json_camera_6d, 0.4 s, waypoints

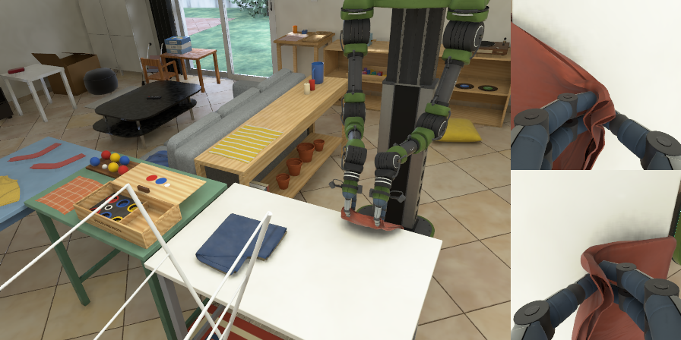R 376 173 1549, 7 88 46, 42 -45 79, 0, tips 0 -5 145, 12 10 148, -12 11 148. L 470 198 1474, 3 91 41, -46 38 -81, 0, tips 0 7 145, 12 -8 147, -12 -7 148. Base. Camera 1852, -9 -85 -52
{"right": {"position": [0.376, 0.173, 1.549], "rotation": [-0.904, -0.143, 0.402, 0.421, -0.445, 0.790], "gripper": 0.000, "thumb": [0.000, -0.005, 0.145], "index": [0.012, 0.010, 0.148], "middle": [-0.012, 0.011, 0.148]}, "left": {"position": [0.470, 0.198, 1.474], "rotation": [0.889, 0.163, -0.427, -0.456, 0.379, -0.805], "gripper": 0.000, "thumb": [0.000, 0.007, 0.145], "index": [0.012, -0.008, 0.147], "middle": [-0.012, -0.007, 0.148]}, "base": [0.000, 0.000, 0.000]}

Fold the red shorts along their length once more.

{"right": {"position": [0.376, 0.173, 1.549], "rotation": [-0.905, -0.144, 0.400, 0.420, -0.446, 0.790], "gripper": 0.000, "thumb": [0.000, 0.026, 0.125], "index": [0.012, -0.017, 0.133], "middle": [-0.012, -0.015, 0.134]}, "left": {"position": [0.470, 0.198, 1.474], "rotation": [0.890, 0.162, -0.427, -0.455, 0.378, -0.806], "gripper": 0.000, "thumb": [0.000, -0.022, 0.126], "index": [0.012, 0.017, 0.134], "middle": [-0.012, 0.020, 0.132]}, "base": [0.000, 0.000, 0.000]}
